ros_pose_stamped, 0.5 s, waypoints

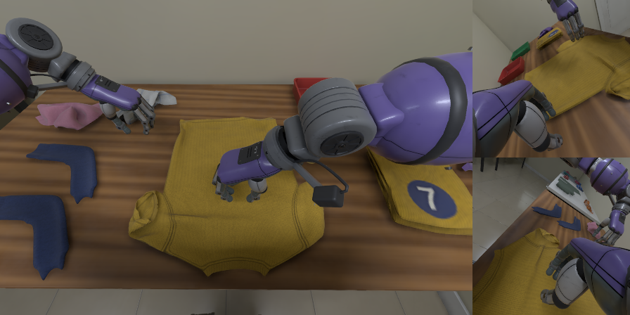R 352 -7 101, 0 -1 -100, 16 99 -1, 26, tips 15 26 124, 21 67 125, 4 67 125, -13 68 122. L 544 264 102, 0 0 -100, -7 100 0, 33, tips 15 -23 125, 21 -71 126, 4 -71 125, -13 -72 122. Base. Head 0 52. Camera 186 0 435, 62 0 -78, 0 -100 0
right_pose: {position: {x: 0.3519, y: -0.0071, z: 0.1010}, orientation: {x: -0.080, y: -0.997, z: 0.005, w: 0.001}}
right_gripper: {position: 0.0258}
right_thumb: {thumb_x: 0.0150, thumb_y: 0.0263, thumb_z: 0.1239}
right_index: {index_x: 0.0210, index_y: 0.0670, index_z: 0.1252}
right_middle: {middle_x: 0.0041, middle_y: 0.0673, middle_z: 0.1255}
right_ring: {ring_x: -0.0129, ring_y: 0.0677, ring_z: 0.1219}
left_pose: {position: {x: 0.5435, y: 0.2638, z: 0.1023}, orientation: {x: 0.037, y: -0.999, z: -0.002, w: 0.001}}
left_gripper: {position: 0.0333}
left_thumb: {thumb_x: 0.0146, thumb_y: -0.0228, thumb_z: 0.1246}
left_index: {index_x: 0.0208, index_y: -0.0709, index_z: 0.1255}
left_middle: {middle_x: 0.0039, middle_y: -0.0712, middle_z: 0.1255}
left_ring: {ring_x: -0.0129, ring_y: -0.0717, ring_z: 0.1219}
base: {forward: 0.0000, left: 0.0000, turn_left: 0.000}
head: {pan: 0.000, tilt: 0.902}

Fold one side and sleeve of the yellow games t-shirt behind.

right_pose: {position: {x: 0.3312, y: 0.1761, z: 0.0795}, orientation: {x: -0.358, y: -0.934, z: 0.004, w: -0.001}}
right_gripper: {position: 0.0259}
right_thumb: {thumb_x: 0.0152, thumb_y: 0.0261, thumb_z: 0.1240}
right_index: {index_x: 0.0209, index_y: 0.0669, index_z: 0.1255}
right_middle: {middle_x: 0.0042, middle_y: 0.0673, middle_z: 0.1255}
right_ring: {ring_x: -0.0129, ring_y: 0.0680, ring_z: 0.1219}
left_pose: {position: {x: 0.6516, y: 0.1794, z: 0.0761}, orientation: {x: 0.143, y: -0.990, z: 0.000, w: -0.002}}
left_gripper: {position: 0.0331}
left_thumb: {thumb_x: 0.0148, thumb_y: -0.0233, thumb_z: 0.1246}
left_index: {index_x: 0.0208, index_y: -0.0706, index_z: 0.1255}
left_middle: {middle_x: 0.0040, middle_y: -0.0705, middle_z: 0.1254}
left_ring: {ring_x: -0.0128, ring_y: -0.0709, ring_z: 0.1218}
base: {forward: 0.0002, left: 0.0000, turn_left: 0.000}
head: {pan: -0.002, tilt: 0.902}
